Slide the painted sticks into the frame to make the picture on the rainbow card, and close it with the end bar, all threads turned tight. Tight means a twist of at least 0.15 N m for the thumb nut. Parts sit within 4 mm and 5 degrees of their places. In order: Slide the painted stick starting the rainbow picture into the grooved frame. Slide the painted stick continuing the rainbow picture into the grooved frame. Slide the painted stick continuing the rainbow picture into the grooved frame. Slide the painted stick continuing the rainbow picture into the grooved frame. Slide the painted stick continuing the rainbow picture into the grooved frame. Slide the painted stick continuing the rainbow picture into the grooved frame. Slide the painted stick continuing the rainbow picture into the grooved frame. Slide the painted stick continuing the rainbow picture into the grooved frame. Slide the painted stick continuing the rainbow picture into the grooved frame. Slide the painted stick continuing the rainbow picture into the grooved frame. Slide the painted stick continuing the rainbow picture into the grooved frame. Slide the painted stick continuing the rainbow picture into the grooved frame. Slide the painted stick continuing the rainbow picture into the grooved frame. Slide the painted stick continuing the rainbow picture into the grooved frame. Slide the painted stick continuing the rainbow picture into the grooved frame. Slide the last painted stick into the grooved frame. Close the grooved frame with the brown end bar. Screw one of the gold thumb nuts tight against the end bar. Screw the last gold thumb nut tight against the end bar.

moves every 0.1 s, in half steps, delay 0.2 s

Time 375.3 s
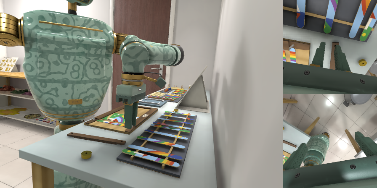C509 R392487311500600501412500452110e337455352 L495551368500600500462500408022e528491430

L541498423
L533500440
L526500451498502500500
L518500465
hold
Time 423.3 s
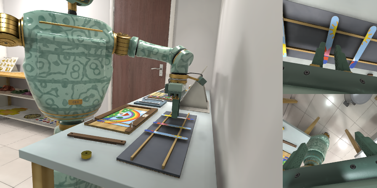C509 R392487311500600501412500452110e337455352 L533551404500600500462500407022e547490476

L491514504
L486528507
L486534507
L491532504
L495528503
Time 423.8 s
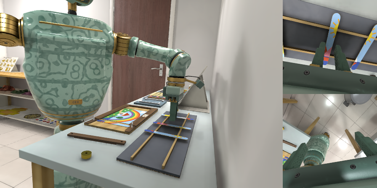C509 R392487311500600501412500452110e337455352 L531555405500600500462500407022e546492476

L500524502
L500514500
L500504500
hold
hold
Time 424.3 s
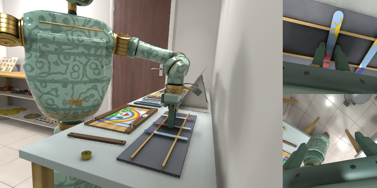C509 R392487311500600501412500452110e337455352 L531561406500600500462500407022e546495476

L500498502500500498492
hold
hold
hold
L498486500500500500495
L496460499
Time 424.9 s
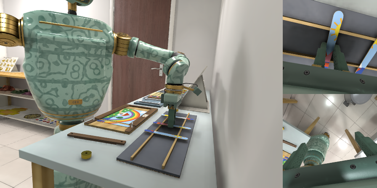C509 R392487311500600501412500452110e337455352 L531561406501600500462500407017e546495476

L474444498
L435448495
L401466491
L383486489501500502500
L375496489
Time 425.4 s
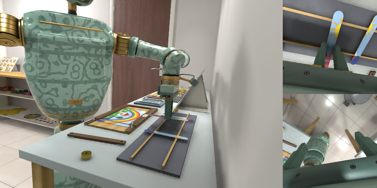C509 R392487311500600501412500452110e337455352 L524551405501600499463500407017e546491474

L371500488500500502500
L371500488
L371502488500498502500
L381510489
L396526488
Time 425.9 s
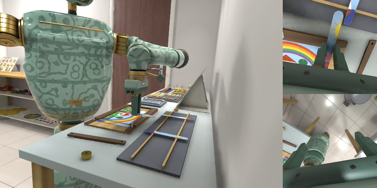C509 R392487311500600501412500452110e337455352 L492550401501600499462500407017e542493454

L424540492
L458546496
L486542499
L498534501
L500522502498500500500
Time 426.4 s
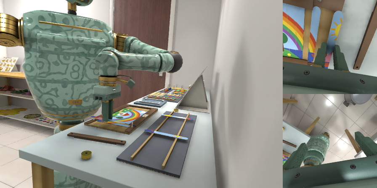C509 R392487311500600501412500452110e337455352 L469557399500600500463500407017e531499437

L500510500
hold
hold
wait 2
L500498502500500500510
L500498502500500500505
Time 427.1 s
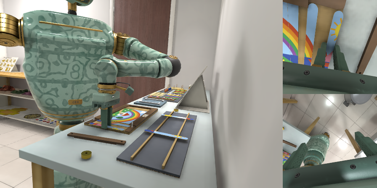C509 R392487311500600501412500452110e337455352 L468563399500600499463499407017e530503437

hold
hold
L501500504
L506500512
L509498525
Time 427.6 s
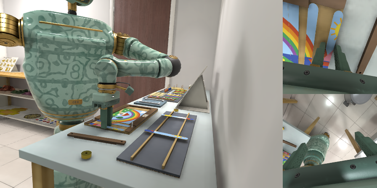C509 R392487311500600501412500452110e337455352 L469562399500600499463499407022e530503438

L512498536
L515500541
L516500539
L511500531
L506500520
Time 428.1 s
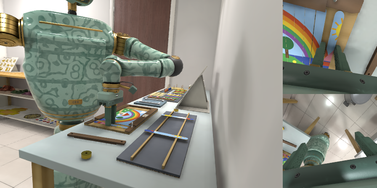C509 R392487311500600501412500452110e337455352 L472562406500600499463499407022e533502443

L506484512502486500500
L509458506502462500500
L526446512500436500500
L550454522500412500500
L571470531502396500500
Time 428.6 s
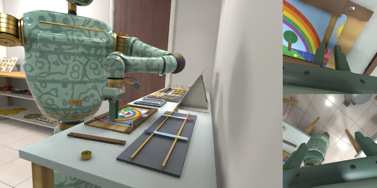C509 R392487311500600501412500452110e337455352 L475556411500600499488499401022e538496447

L579486533501392502500e536474593
L582494534500392500500
L582498536502392500500
L582498534502392500500
L584498534502392500500
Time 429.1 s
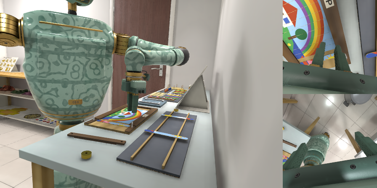C509 R392487311500600501412500452110e337455352 L493551418500600499568499426022e546489465

L584498534500392500500
L582498534500392500500
L582498534502392500500
L583498532502392500500
L581498531502396499500
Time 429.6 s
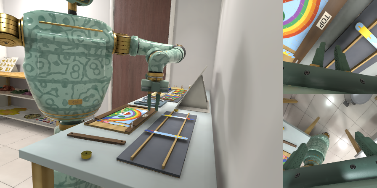C509 R392487311500600501412500452110e337455352 L516551427500600499599501516022e547484490

L575498530500404498500
L565498528500418498500
L554498523500430500500
L536500515500452500500
L517500506500478500500
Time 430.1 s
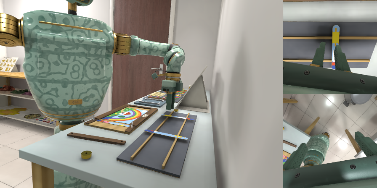C509 R392487311500600501412500452110e337455352 L537551436500600500547500588022e544480506

hold
hold
hold
hold
L511512498
L522526495500500498500
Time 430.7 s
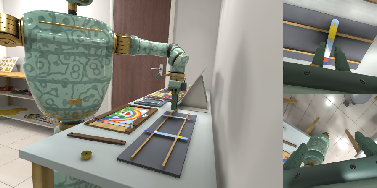C509 R392487311500600501412500452110e337455352 L539551436500600500538500593022e543480507

L522532493
L514532495
L505528497
L502524500
L500514502
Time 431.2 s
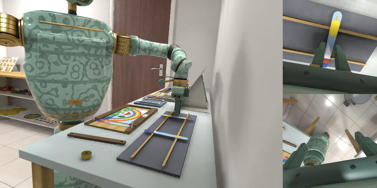C509 R392487311500600501412500452110e337455352 L543559435501600500538500592022e544482504

hold
hold
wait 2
L500500500500500500492
hold
hold
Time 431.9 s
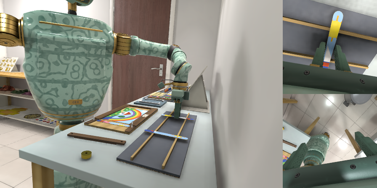C509 R392487311500600501412500452110e337455352 L543560435501600500538500592022e544482504

hold
L500494500500504500500
L496470499500520500495
L485444494500544500500
L456444479500576500500
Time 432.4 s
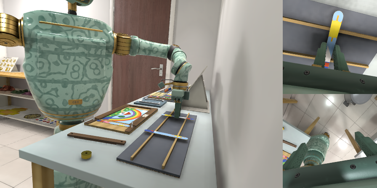C509 R392487311500600501412500452110e337455352 L543558435501600500543500590017e544482504

L426460464500600500500e512496460
L408480456502612500500
L402492454500614500500
L400500454500614500500
L402500452500614500500
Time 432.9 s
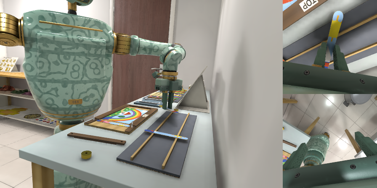C509 R392487311500600501412500452110e337455352 L524549426501600500597499525017e547482493

L402500452500614500500
L400500454500612502500
L400500454500612502500
L402500452500614500500
L402500452498614500500
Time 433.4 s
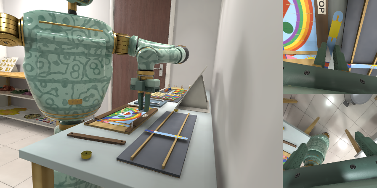C509 R392487311500600501412500452110e337455352 L500550414501600500578500437017e547487473

L402502452498614500500
L406512455498612501500
L413526459500604502500
L439540471500570500500
L469550484498532500500
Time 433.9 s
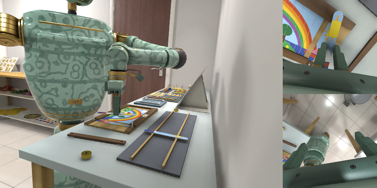C509 R392487311500600501412500452110e337455352 L475552402500600499486500401017e537493444

L489546495
L498534500
L500518500
L502506500500500500500
L501500502
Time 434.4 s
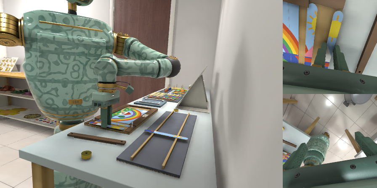C509 R392487311500600501412500452110e337455352 L468562399500600499463499407017e529504438

hold
L500500502500500500510
L500500500500500500505
hold
hold
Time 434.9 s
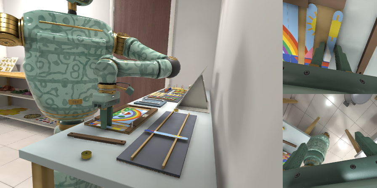C509 R392487311500600501412500452110e337455352 L469563399500600499463499407022e529504438

L500498502
L502498511
L506498520
L511500531
L515500541
L515500541
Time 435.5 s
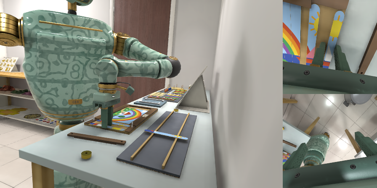C509 R392487311500600501412500452110e337455352 L469562401500600499463499407022e530504439

L513498534
L509498525
L505496514
L505476505
L511454496
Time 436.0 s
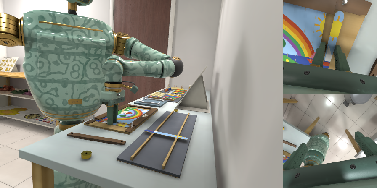C509 R392487311500600501412500452110e337455352 L473562410500600499463499407022e535503447

L536448480
L564456464500502500500
L587474453
L599490445500502500500
L604496442
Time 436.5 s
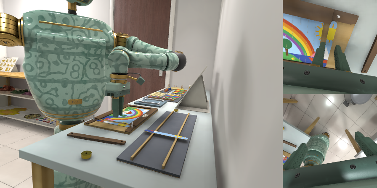C509 R392487311500600501412500452110e337455352 L482552405500600499463499407022e540494451

L604498440500502498500
L602498444500502498500
L595498446
L578498457
L562498465498502500500
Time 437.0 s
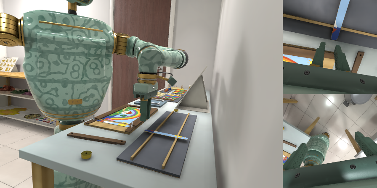C509 R392487311500600501412500452110e337455352 L509551390500600500461500408022e542493454

L548498472
L538498476
L524500487500500498500
hold
hold
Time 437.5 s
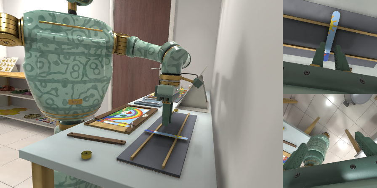C509 R392487311500600501412500452110e337455352 L523551382500600500460500408022e541493452

hold
L493514504
L486528507
L486534507
L493530504
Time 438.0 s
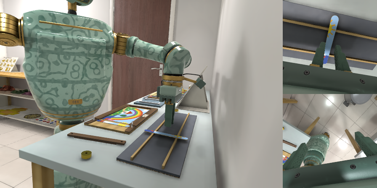C509 R392487311500600501412500452110e337455352 L523553382500600501460501408022e540495452

L497528503
L498524501
L498514501
hold
hold
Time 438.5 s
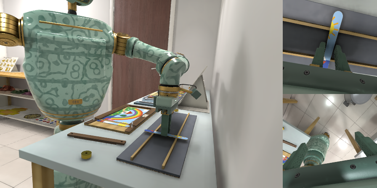C509 R392487311500600501412500452110e337455352 L521561383500600501460501408022e539498453

L502498500498498500492
hold
L500500502500500500500
hold
hold
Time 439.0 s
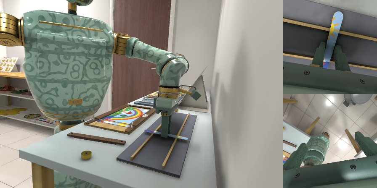C509 R392487311500600501412500452110e337455352 L522561383500600500461500408017e540498453

hold
L498494500500500500495
L496470501
L485446505
L449444517
L409458530500498500500
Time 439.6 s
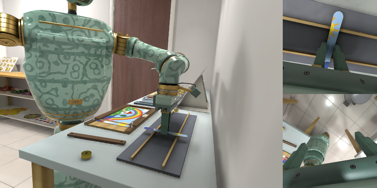C509 R392487311500600501412500452110e337455352 L521557383501600500461500408017e540497453

L384478539
L373494542
L367500541501498502500
L367504541e471512448
L376514539500498502500
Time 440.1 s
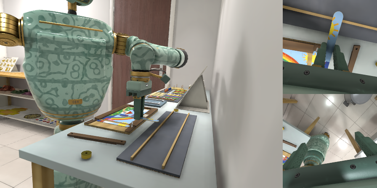C509 R392487311500600501412500452110e337455352 L495550391501600499462500408017e540493450

L391528536
L429542524
L465548510
L489544504
L498532501500498500500
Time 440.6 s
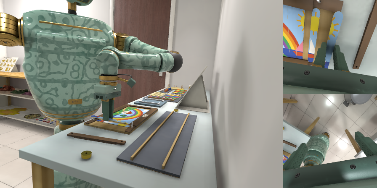C509 R392487311500600501412500452110e337455352 L469557399500600499463499407017e531498437

L500518502
hold
hold
L500498500
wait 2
L500498500500500500510
L500498500500500500505
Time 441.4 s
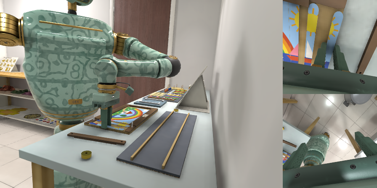C509 R392487311500600501412500452110e337455352 L468563399500600499464499407017e530503438

hold
hold
L501500504
L505500514
L511498525
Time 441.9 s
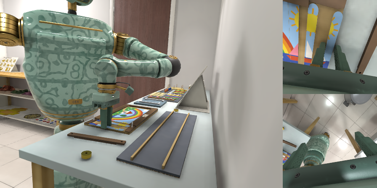C509 R392487311500600501412500452110e337455352 L468562399500600499464499407022e530503438

L514498536
L515500541
L514500538
L512500529
L506500520
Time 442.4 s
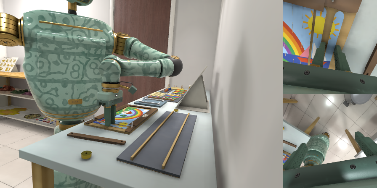C509 R392487311500600501412500452110e337455352 L472562407500600499464499407022e534502445

L502496511
L500490502
L494488482
L483488457
L481494450
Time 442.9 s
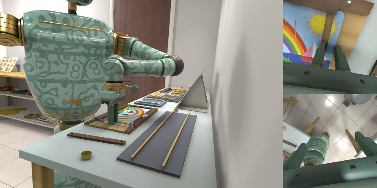C509 R392487311500600501412500452110e337455352 L473561410500600499464499407022e535501445

L486504464
L492510482
L497510495
L498508500
hold
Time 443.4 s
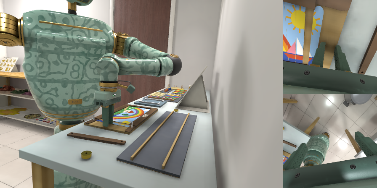C509 R392487311500600501412500452110e337455352 L469561401500600499464500407022e531502439

hold
hold
L504498511
L508498520
L512498527e513506526
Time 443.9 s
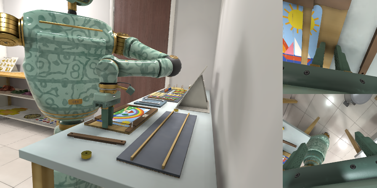C509 R392487311500600501412500452110e337455352 L469563401500600499464499407022e531502439

L512500527e513508526
L507500522
L503500513
L501498506
hold
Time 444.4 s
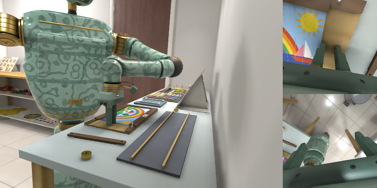C509 R392487311500600501412500452110e337455352 L472562407500600499464499407022e534503444

L500496500
L499490494
L498470491
L501454486500498500500
L508452457500494500500
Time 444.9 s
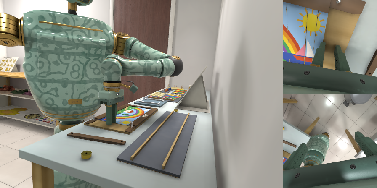C509 R392487311500600501412500452110e337455352 L472561406500600499464499407022e534503444

L514464423500490500500
L517480401500490500500
L518494397500490500500
L515500411500490500500
L513500429500492500500
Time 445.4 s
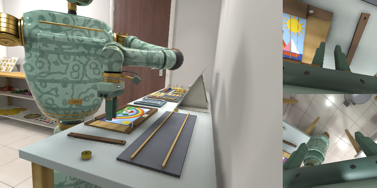C509 R392487311500600501412500452110e337455352 L475552387500600500471500404022e530495434

L511500443498494500500
L509500455498496500500
L504500474
hold
L500500500
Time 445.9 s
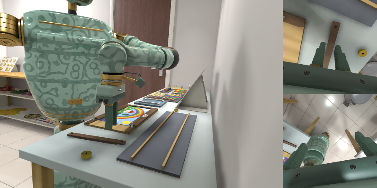C509 R392487311500600501412500452110e337455352 L477552373500600500476500403022e525495428

hold
L498502501500498500510
L487514503
L478530505
L476538505
L483540504
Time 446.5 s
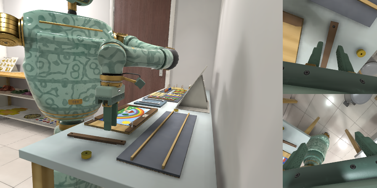C509 R392487311500600501412500452110e337455352 L476554373500600500477500403032e523497427

L491536502
L496530501
L500516502
hold
hold
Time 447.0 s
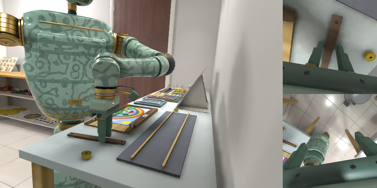C509 R392487311500600501412500452110e337455352 L473563374500600500477500403032e521502427

hold
L500500500500500500480
hold
hold
hold
